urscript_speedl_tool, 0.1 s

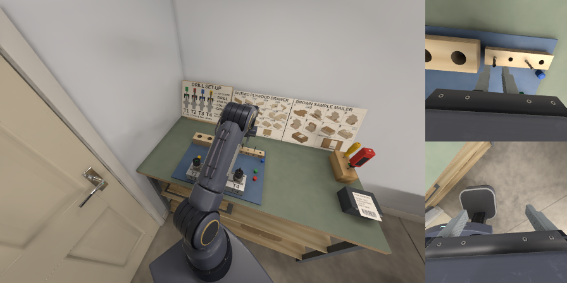R 502 400 -57, 0 100 0, 59 0 -80, 110. L 199 636 634, 0 100 0, 95 0 -31, 22. Base. Head 54 45. Camera 1597, 0 71 71, 100 0 0

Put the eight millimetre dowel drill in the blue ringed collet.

speedl(in_tool([0.000, 0.000, 0.000, 0.00, 0.00, 0.00]), a=5) # right
rq_move(0) # right
speedl(in_tool([0.008, -0.006, 0.039, 0.00, 0.00, 0.00]), a=5) # left
rq_move(205) # left
set_base([0.000, 0.000, 0.00])
set_head([0.00, 0.00])
